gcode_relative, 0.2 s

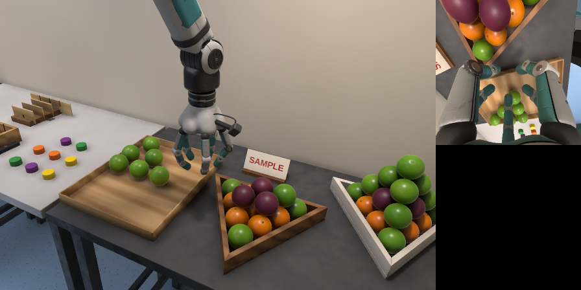R 598 59 986, 0 -1 -100, -69 72 -1, 57, tips 0 -36 147, 34 -11 147, 21 30 146, -22 30 147, -34 -11 146. Base. Camera 194 -467 1404, 57 66 -49, 77 -64 4

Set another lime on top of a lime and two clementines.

G91 G1 X-13.8 Y41.7 Z-9.4 A0.0 B0.0 C-4.0 S57.5
